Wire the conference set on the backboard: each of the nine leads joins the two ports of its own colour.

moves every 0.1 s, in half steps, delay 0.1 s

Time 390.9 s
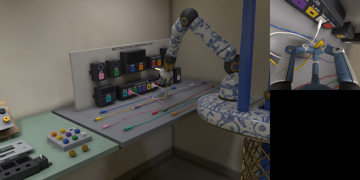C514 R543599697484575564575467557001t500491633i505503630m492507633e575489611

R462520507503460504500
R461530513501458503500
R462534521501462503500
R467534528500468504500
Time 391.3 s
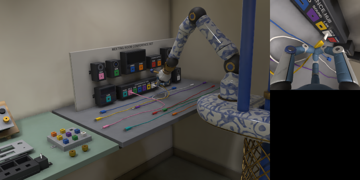C514 R534603700466573559557466575001t500491633i505503630m492507633e586492628

R473532526500476504500
R482528522499482502500
R489520512499488502500
hold
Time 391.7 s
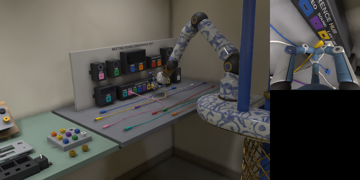C514 R529608704457572554547467582001t500491633i505503630m492507633e591498638

Rt500510492i491494493m513490488
R500502500
hold
hold
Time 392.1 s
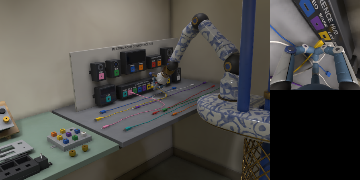C514 R529609705457572554547467582001t500491633i505503630m492507633e592498639

hold
R500500500498500499500
R496500503495500497500
R491498504490500497500
R488498505488500496500
